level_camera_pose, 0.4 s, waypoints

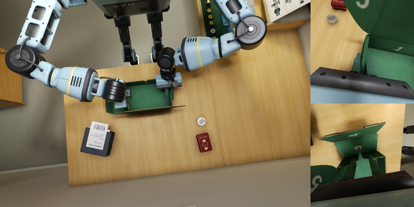R -148 874 146, -1 100 8, -13 -8 99, 38. L 67 916 151, 11 76 -64, -99 5 -12, 11. Base. Camera 1827, 0 99 13, 100 0 0
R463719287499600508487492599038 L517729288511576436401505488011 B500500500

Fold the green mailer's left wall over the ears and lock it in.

R463723287499600508487492599040 L517735288514576437401507486010
